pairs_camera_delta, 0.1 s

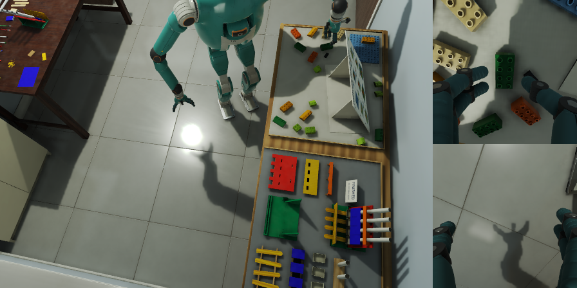R -233 -263 2303, 10 41 91, 94 -33 5, 126, tips 0 -75 146, 12 74 147, -12 74 147. L 627 -579 1783, 12 40 91, 17 89 -42, 42, tips 0 30 145, 12 -29 146, -12 -29 147. Base. Camera 2304, -10 -40 -91

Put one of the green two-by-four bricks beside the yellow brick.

R: position x=+0 y=+0 z=+0 index index_x=+0 index_y=+0 index_z=+0 middle middle_x=+0 middle_y=+0 middle_z=+0 | L: position x=-5 y=+2 z=+4 rotation rx=-0.3 ry=-0.4 rz=-0.3 grip=-1 thumb thumb_x=+0 thumb_y=+0 thumb_z=+0 index index_x=+0 index_y=+0 index_z=+0 middle middle_x=+0 middle_y=+0 middle_z=+0 | base forward=+0 left=+0 turn_left=+0.0
